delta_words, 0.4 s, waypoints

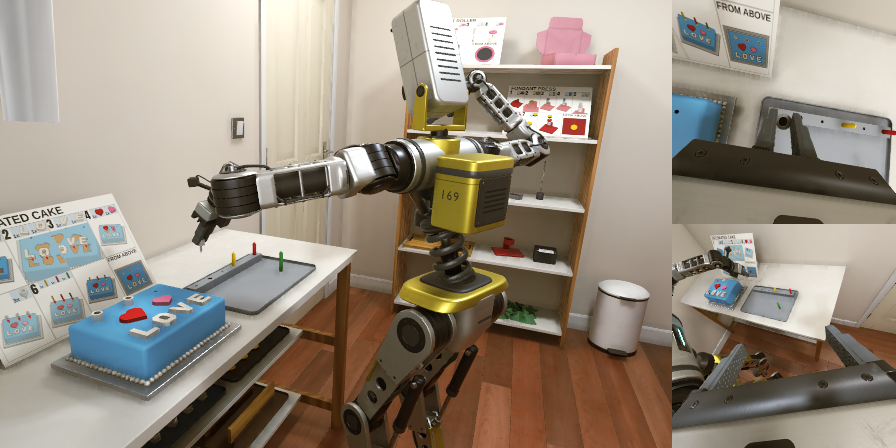R 285 41 1496, -77 62 -15, -15 5 99, 110. L -348 361 1156, -48 85 21, 41 0 91, 19. Base. Camera 527, 1 26 97, 100 -4 0

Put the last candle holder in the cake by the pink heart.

L left 50 down 12 near 156 ccw 6 close 19 B500500500
